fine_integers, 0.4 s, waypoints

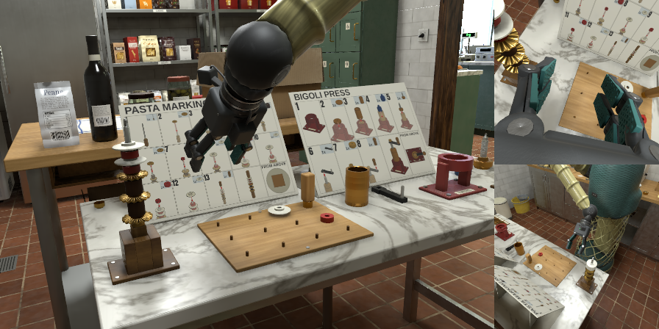R 644 306 204, 66 27 -70, 38 -92 1, 66. Camera -57 331 373, 96 -11 -27, -13 -99 -4
64435,30626,20421,-27178,-5469,-11368,6628

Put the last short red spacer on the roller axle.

70635,18433,14026,-27621,-4629,-11478,6629
